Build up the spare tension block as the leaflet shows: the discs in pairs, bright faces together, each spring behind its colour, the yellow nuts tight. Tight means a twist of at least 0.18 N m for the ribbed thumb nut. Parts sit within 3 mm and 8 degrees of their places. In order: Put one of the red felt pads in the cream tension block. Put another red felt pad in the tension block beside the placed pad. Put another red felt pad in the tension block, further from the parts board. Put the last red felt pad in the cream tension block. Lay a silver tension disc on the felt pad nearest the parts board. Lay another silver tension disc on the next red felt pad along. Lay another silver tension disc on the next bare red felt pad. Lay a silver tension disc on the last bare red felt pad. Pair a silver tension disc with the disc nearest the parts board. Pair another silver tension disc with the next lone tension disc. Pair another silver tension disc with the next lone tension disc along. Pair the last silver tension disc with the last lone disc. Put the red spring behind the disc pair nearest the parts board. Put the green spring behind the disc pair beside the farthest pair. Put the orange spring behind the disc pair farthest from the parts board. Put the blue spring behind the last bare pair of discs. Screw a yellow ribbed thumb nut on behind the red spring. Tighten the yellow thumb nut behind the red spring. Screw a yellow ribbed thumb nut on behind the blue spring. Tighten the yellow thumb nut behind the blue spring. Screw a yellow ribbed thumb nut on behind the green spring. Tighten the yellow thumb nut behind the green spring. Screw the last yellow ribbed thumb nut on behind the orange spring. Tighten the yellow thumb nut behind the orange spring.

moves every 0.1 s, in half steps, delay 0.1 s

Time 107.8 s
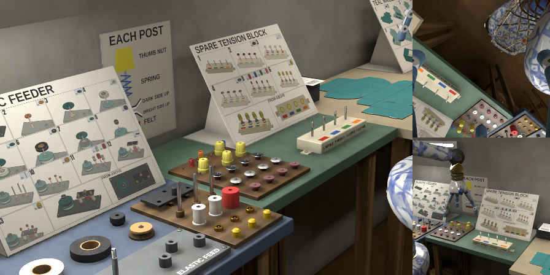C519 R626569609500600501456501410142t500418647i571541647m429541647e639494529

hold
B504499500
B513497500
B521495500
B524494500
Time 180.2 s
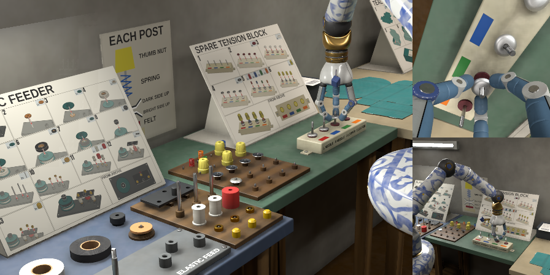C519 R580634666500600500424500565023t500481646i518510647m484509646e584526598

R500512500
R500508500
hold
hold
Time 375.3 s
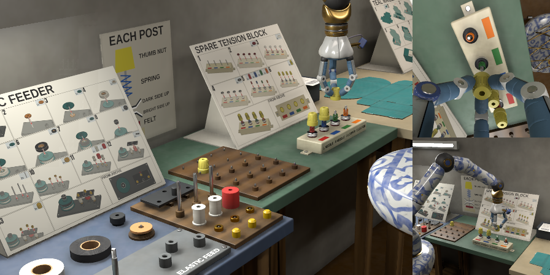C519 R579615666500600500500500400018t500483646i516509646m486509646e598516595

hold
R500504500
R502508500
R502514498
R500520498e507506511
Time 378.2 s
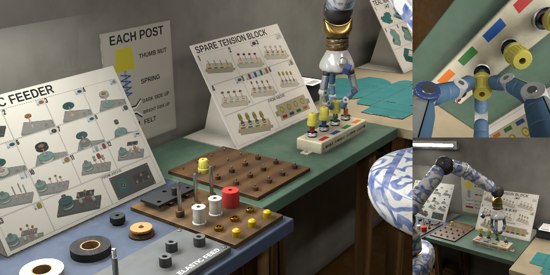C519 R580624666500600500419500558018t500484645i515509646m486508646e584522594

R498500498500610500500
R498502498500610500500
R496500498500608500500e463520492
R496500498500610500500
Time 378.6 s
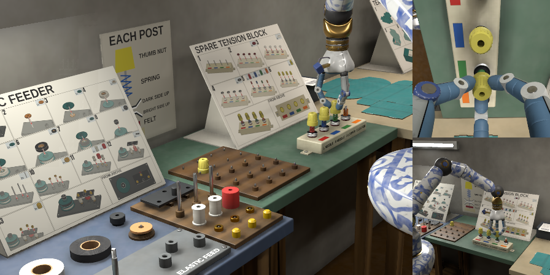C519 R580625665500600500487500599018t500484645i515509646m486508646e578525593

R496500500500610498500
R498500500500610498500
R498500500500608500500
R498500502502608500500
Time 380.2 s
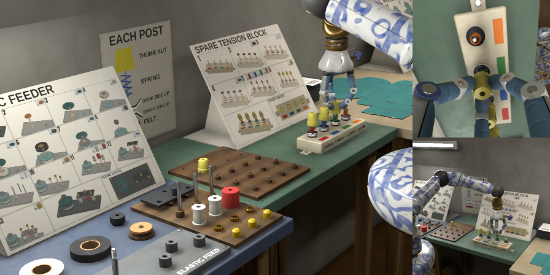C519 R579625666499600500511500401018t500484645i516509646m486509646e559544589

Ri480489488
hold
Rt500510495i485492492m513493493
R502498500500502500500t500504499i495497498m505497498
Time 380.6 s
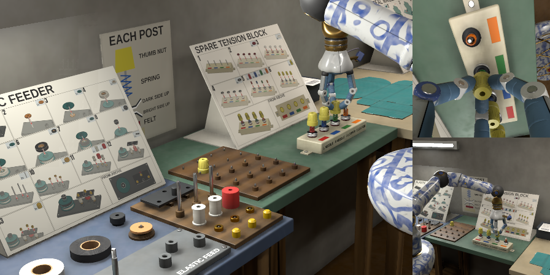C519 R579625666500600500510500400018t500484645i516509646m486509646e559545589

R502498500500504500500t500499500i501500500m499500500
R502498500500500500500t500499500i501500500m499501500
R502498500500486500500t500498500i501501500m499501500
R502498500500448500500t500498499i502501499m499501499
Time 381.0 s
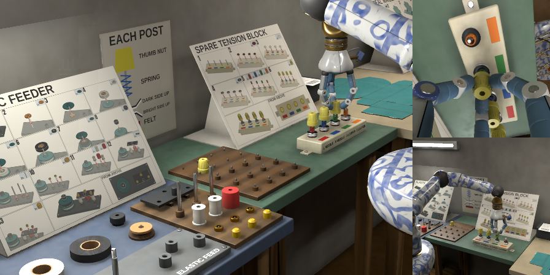C519 R580625666500600500513500401022t500481646i518510646m484510647e559544589

R500500500500410500500t500496499i503502499m498502499
R500500498498392500500t500497500i503501500m498502499e516480504
R500500500498388500500i501500500
R498500500500390502500t500499501i501500501m498501501
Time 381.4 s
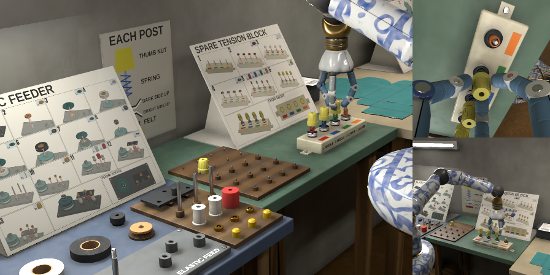C519 R580625666500600500577499436029t500478646i520511646m482512646e562540590

R500498500500390502500t500499501i500501501m498500501e518476502
R500498498500388500500t500498501i501501501m498500501
R500500498500390500500
R500500500500390500500t500499500
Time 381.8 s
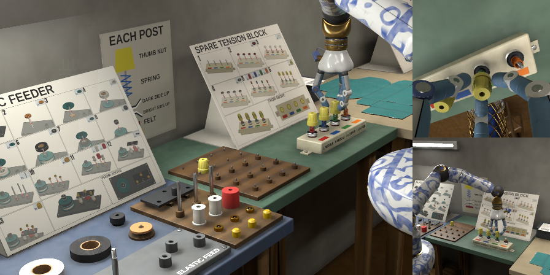C519 R580625666500600500599500514031t500476647i521512647m480512647e567534590

R500500500498390500500
R500500500498390500500e523480507
R500500500500390502500
R500498498500388502500
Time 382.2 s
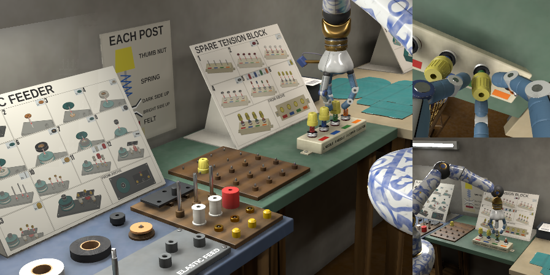C519 R579625666500600500556500583032t500476647i521512647m480512647e572529592

R502498498498388500500e526482505
R500500500498390500500
R500500500500392502500
R502500500500390502500
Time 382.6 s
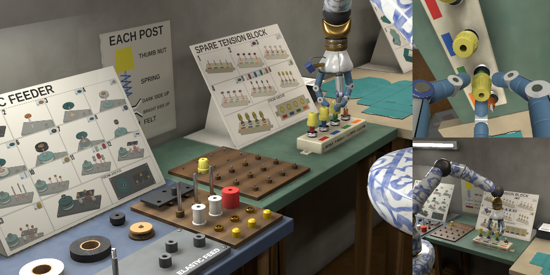C519 R580625665500600500476500597032t500476647i521512647m480512647e579525593

R500498500500390500500
R500500502500390500500e523490507
R500500500498390500500
R500500500498388500500
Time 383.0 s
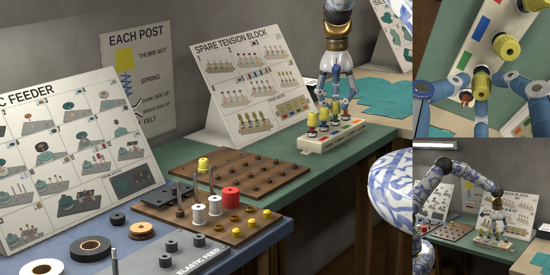C519 R580625666500600500412500547032t500476647i521512647m480512647e585522595

R500500500500390500500
R500500498500390502500i501500500
R500500498498392502500
R500498502500392500500
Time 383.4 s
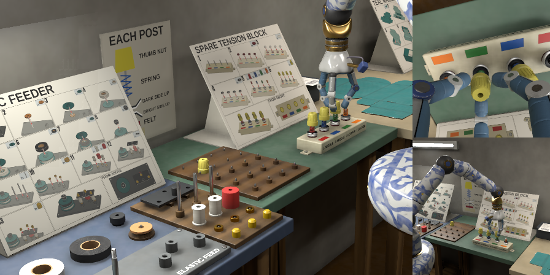C519 R580625665500600500406500466032t500476647i521512647m480512647e592520597

R500498502500390500500e521496506
R500500500500390500500
R498500500500396500500
R500500500500436500500
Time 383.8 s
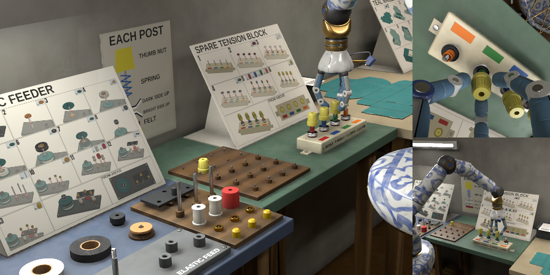C519 R580625666500600500452500412032t500476647i521512647m480512647e596520598

R500500498500478500500
hold
hold
Rt500503500i497499500m502498500
Rt500505500i495497500m504497500
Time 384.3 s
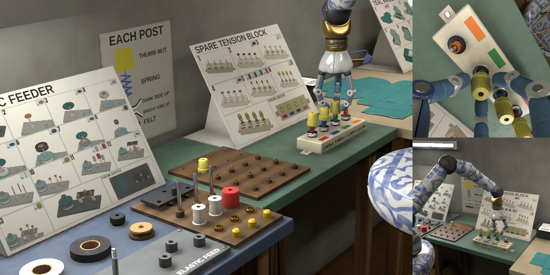C519 R580625666500600500470501405032t500476647i521512647m480512647e598519599

Rt500505500
Rt500505500i495497500m505498500
Rt500505500i495497500m505498500
Rt500500499i499500500m505498500
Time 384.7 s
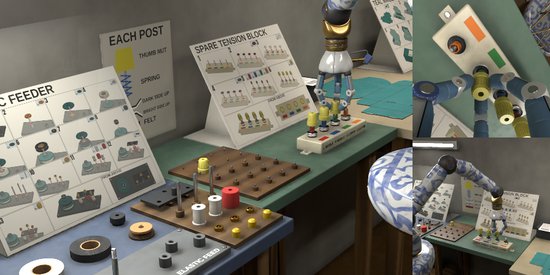C519 R580625666500600501469501405021t500482647i516510648m484509647e598519599

Rt500504498i495497497m504497497
Rt500510495i487492493m512493493
Rt500513494i484490491m514492491
Rt500512495i485491492
R500498500500508500500
R500498500500546500500m513492493
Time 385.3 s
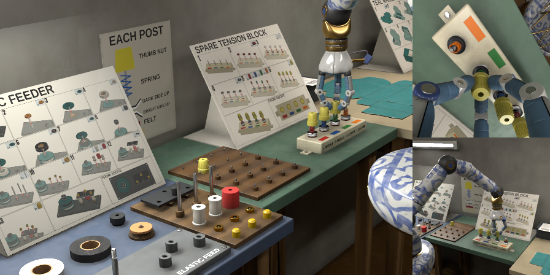C519 R580625666500600500469501405018t500482646i515509647m486508646e598519599

R502498500500588500500
R502498500500608500500t500512494i485491491m513490492
R502498500500610500500t500514494i483490490m515489491
R502498500500610500500t500515493i481488489m517488489e465508490
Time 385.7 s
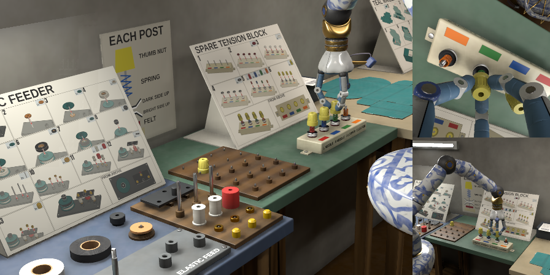C519 R580625666500600500418500443018t500483646i515509646m486509646e593520597

R500498500500610498500t500516492i481488488m519487488
R500498498500610498500i481487488
R502498498502610500500m518487488
R502498498502612498500
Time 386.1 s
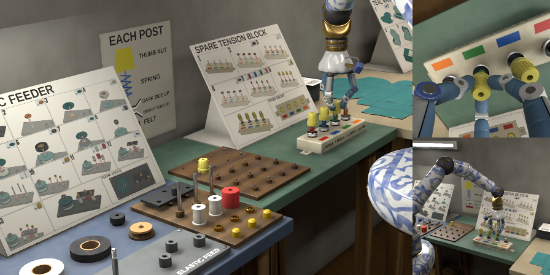C519 R580625666500600500403500523018t500483646i515509646m486509646e586522595

R500498498500610498500
R500498498500612500500
R500498498500610500500
R500498498500610500500e467516490
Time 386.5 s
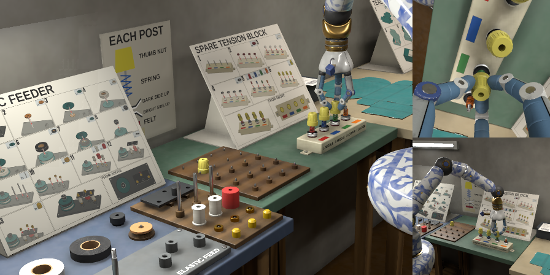C519 R580625666500600500452500588018t500483646i515509646m486509646e580524594

R500498498500610498500
R500498498500608498500
R500498498502610500500
R498498498502610500500
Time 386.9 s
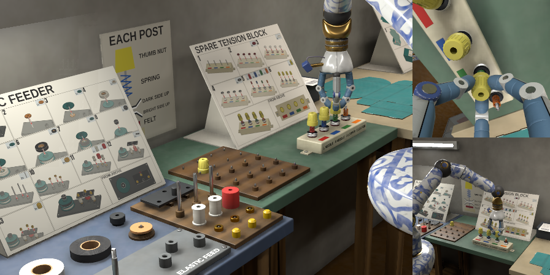C519 R580625666500600500533500595018t500483646i515509646m486509646e574528592

R498498498500612498500e469524492
R498498500500610498500
R498496500500610500500m517486488
R498498500502612500500
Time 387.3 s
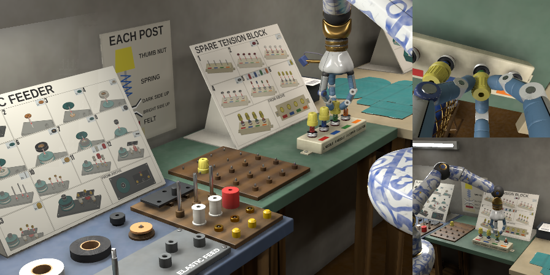C519 R580625666500600500592500539018t500483646i515509646m486509646e568533591

R498498500502608498500e473526493
R498496500500610498500
R498498502500612500500
R500498502502610500500
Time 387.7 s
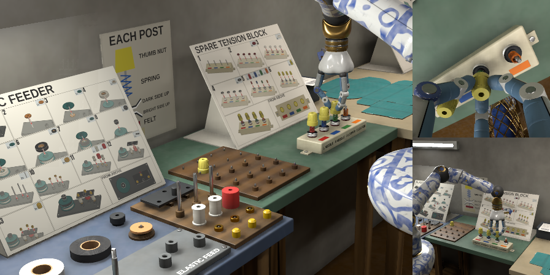C519 R580625666500600500591500458018t500483646i515509646m486509646e563539590

R500496502502610500500e480528496
R500496502500612500500
R500496502500602500500
R500496502500562500500
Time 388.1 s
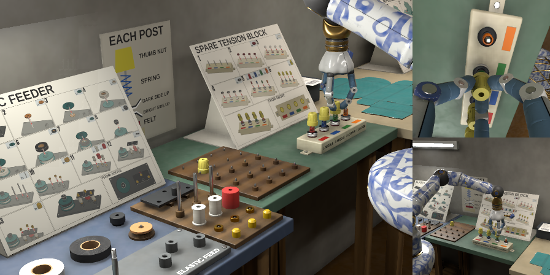C519 R580625666500600500530500405018t500483646i515509646m486509646e559544589

Rm517485488
R500496502500504500500
hold
hold
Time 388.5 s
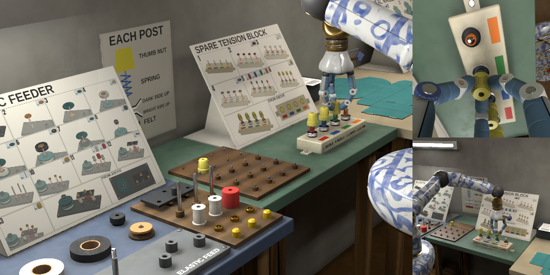C519 R580625665500600500511500401018t500483646i515509646m486509646e559545589

R500496502500502500500t500511494i485490491m513489491
R500496500t500504499i495496498m504496498
R500496500502496500500t500499500i501500500m499500500
R500496500502484500500t500499500i501501500m499501500
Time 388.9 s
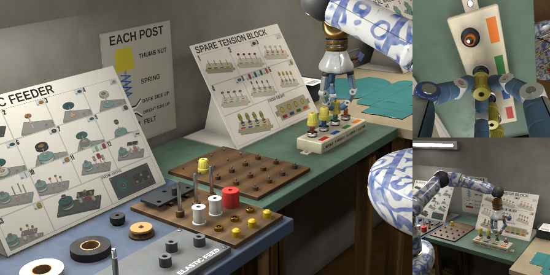C519 R580625665500600500510500401019t500482647i516509647m486509646e559544589

R500498500500448500500t500499499i501501499m498501499e504492502
R500500500498410500500t500498499i501501499
R500500500498392500500t500495500i504502499m496502500
R500498500500390500500i504502500m495502501
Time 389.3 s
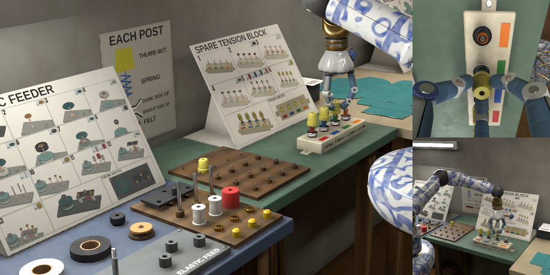C519 R580625666500600500554500416024t500480646i517511647m484510646e561541590

R500498500500388500500i503501500e516478500
R500500500500388500500
R500500500500390502500
R500500498498390502500
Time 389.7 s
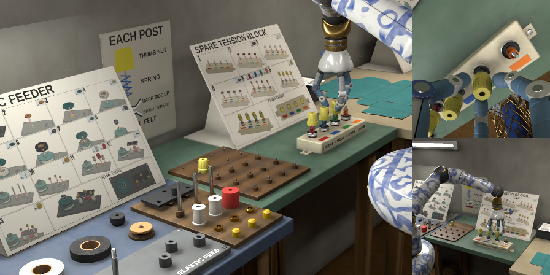C519 R579625666500600500599500485032t500476647i521512646m480512647e566535590

R500500498500390500500e520478504
R500498500500390500500
R500498498500392500500
R500500500500388500500
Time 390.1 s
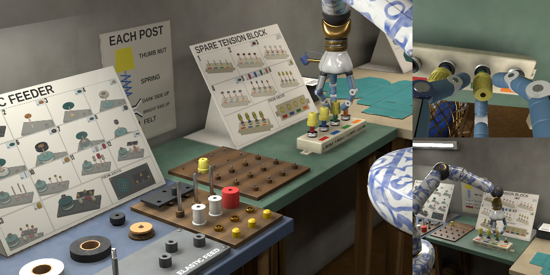C519 R579625665500600500577500563032t500476647i521512646m479512647e571530591

R500500500498390500500e525484507
R500498500498390500500
R500498500498390502500
R502500500498390502500
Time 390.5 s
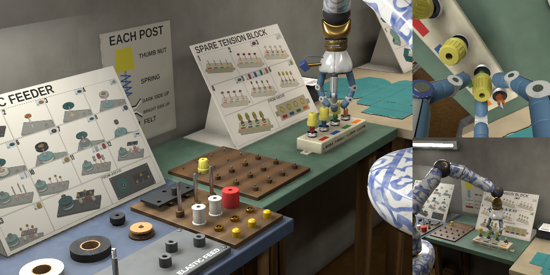C519 R579625665500600500505500600032t500476647i521512646m479512647e577526592

R502500500500390500500e525486507
R500500500500390500500
R500500498500388500500
R502498500498390502500
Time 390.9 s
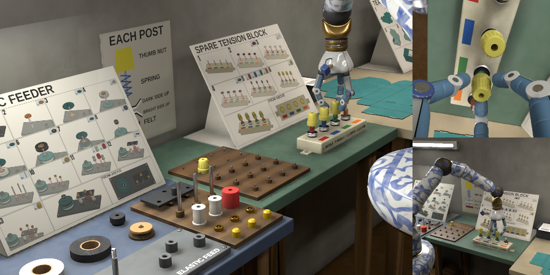C519 R580625665500600500429500570032t500476647i521512646m479512647e583523594

R500500500498390502500
R500500502500390500500e523492507
R500500498500390500500
R498500498500390500500
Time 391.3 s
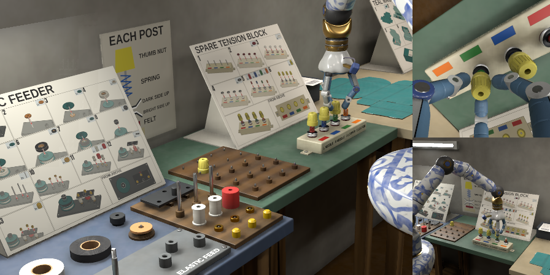C519 R580625666500600500400500495032t500476647i520512646m479512647e589521596

R500500500500390500500
R500500500500390500500
R500500500498388500500
R500500500498398502500
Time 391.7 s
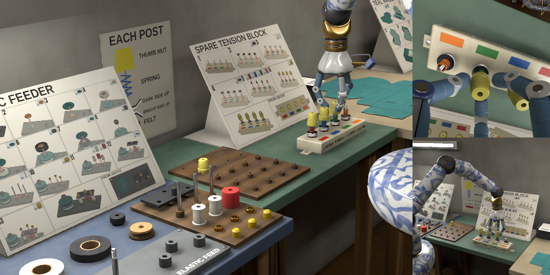C519 R580625665500600500437500422032t500476647i521512646m479512647e596520598

R500500500500438502500e512498503
R500498500500478500500
hold
R502500500
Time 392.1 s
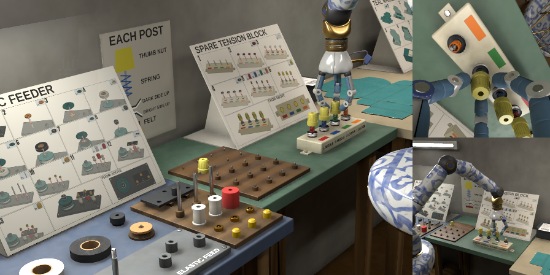C519 R579625666500600500472500404032t500476647i521512646m479512647e598519599

hold
hold
Rt500505500i496498500m505497500
hold
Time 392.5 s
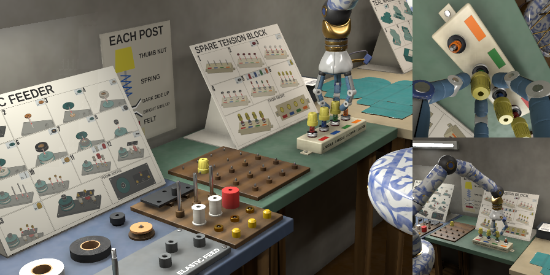C519 R580625666500600500471500404032t500476647i521512646m479512647e598519599

Rt500505500i496498500
Ri496497500m505497500
Rt500499500i496497500m505497500
Rt500499500m502499500
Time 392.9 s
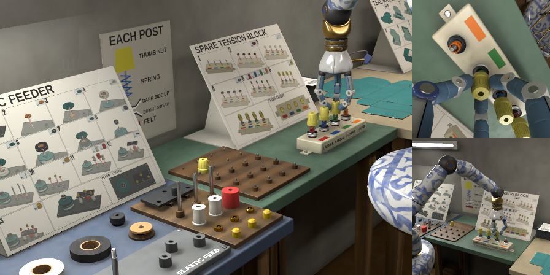C519 R580625666500600500471500404022t500479647i516509647m485508648e598519599

Rt500505498i496498498m505497497
Rt500512495i489494494m512493493
Rt500516493i483490490m518490489
Rt500512495i486492492m515492491
R500500500500526500500
R500500500500570500500m514492492
R500498498502600500500
